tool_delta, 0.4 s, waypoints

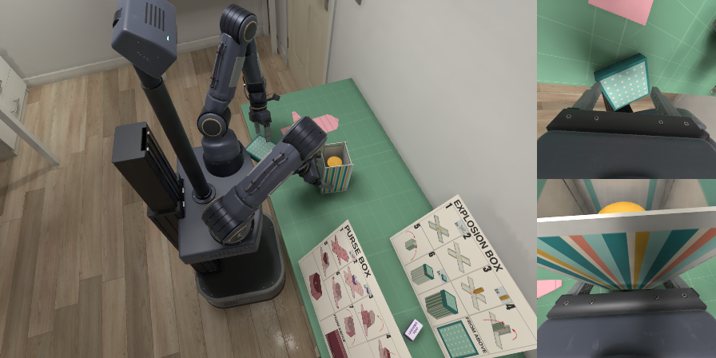R 160 1093 697, 72 68 12, 16 0 -99, 105. L -92 1077 901, 5 92 -39, 48 -37 -80, 90. Base. Camera 1154, -5 85 53, 100 6 0

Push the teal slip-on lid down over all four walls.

R500500501500500500497 L454459487448519495500 B500500500
